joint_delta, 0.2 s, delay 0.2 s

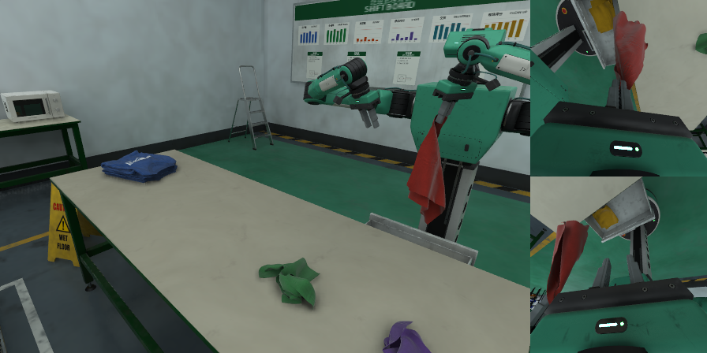R joints 100 50 -78 106 128 -100 -94, 480 -187 1221, -31 31 -90, -39 -90 -17, 30. L joints 107 29 -76 103 120 -95 -35, 474 37 1271, -12 -23 -97, 90 -44 -1, 2. Torso joints 686. Base. Camera 1563 296 1459, -67 -64 -37, -69 72 0

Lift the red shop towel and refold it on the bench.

R411545496468535560499503 L537474485495487454522498 B500500500
